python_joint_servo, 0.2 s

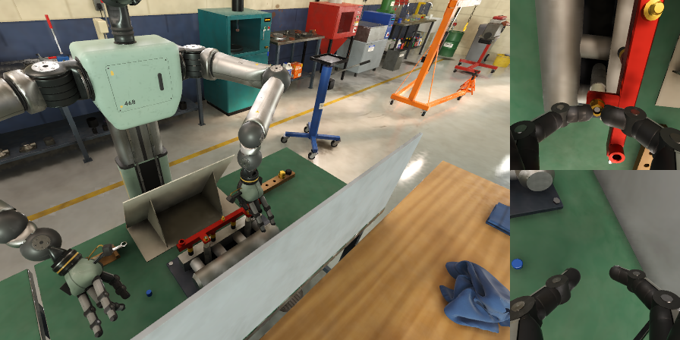R joints 81 76 -117 109 -8 -7 125, 578 -315 141, 64 39 -66, 77 -38 51, 30, tips 0 -25 144, 23 102 129, 0 23 146, -23 101 131. L joints 91 28 -105 93 -74 -3 156, 549 139 146, 4 0 -100, -100 -3 -4, 7, tips 0 15 129, 23 -98 133, 0 -10 131, -23 -97 133. Torso joints 871. Base. Camera 1022 -284 833, -58 54 -61, 65 76 5
right.servo_j([1.416, 1.320, -2.039, 1.899, -0.133, -0.125, 2.189])
right.gripper.move(0.030)
right.move_thumb(0.000, -0.025, 0.144)
right.move_index(0.023, 0.102, 0.129)
right.move_middle(0.000, 0.023, 0.146)
right.move_ring(-0.023, 0.101, 0.131)
left.servo_j([1.581, 0.494, -1.836, 1.624, -1.287, -0.047, 2.726])
left.gripper.move(0.007)
left.move_thumb(0.000, 0.015, 0.129)
left.move_index(0.023, -0.098, 0.133)
left.move_middle(0.000, -0.010, 0.131)
left.move_ring(-0.023, -0.097, 0.133)
torso.move(0.871)
base.move(0.000, 0.000, 0.000)

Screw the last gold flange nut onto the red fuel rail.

right.gripper.move(0.031)
right.move_thumb(0.000, -0.026, 0.144)
right.move_ring(-0.023, 0.103, 0.128)
left.servo_j([1.578, 0.493, -1.838, 1.621, -1.284, -0.050, 2.725])
left.gripper.move(0.000)
left.move_thumb(0.000, 0.005, 0.123)
left.move_index(0.023, -0.099, 0.132)
left.move_middle(0.000, 0.006, 0.122)
left.move_ring(-0.023, -0.100, 0.131)
